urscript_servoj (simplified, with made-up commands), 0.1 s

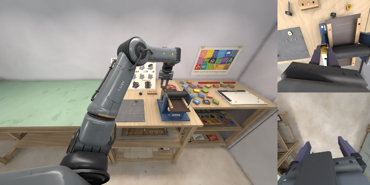R joints -18 139 35 110 -79 45 138, 420 -330 260, 0 0 -100, 0 -100 0, 94. L joints -30 141 -17 66 -52 62 -20, 439 679 204, 0 0 -100, 90 -44 0, 23. Torso joints 557. Base. Head 83 36. Camera 171 87 602, 10 80 -59, 99 -12 0
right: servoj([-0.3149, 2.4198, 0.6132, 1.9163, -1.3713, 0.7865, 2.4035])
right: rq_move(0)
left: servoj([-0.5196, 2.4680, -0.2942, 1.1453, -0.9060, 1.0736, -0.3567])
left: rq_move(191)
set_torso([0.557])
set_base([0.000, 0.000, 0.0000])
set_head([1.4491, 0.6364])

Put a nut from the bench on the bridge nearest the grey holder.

right: servoj([-0.3140, 2.4198, 0.6126, 1.9160, -1.3724, 0.7872, 2.4021])
left: servoj([-0.5006, 2.5081, -0.3892, 1.2018, -0.7202, 1.0984, -0.6993])
left: rq_move(254)
set_base([0.000, 0.000, -0.0001])
set_head([1.4477, 0.6367])
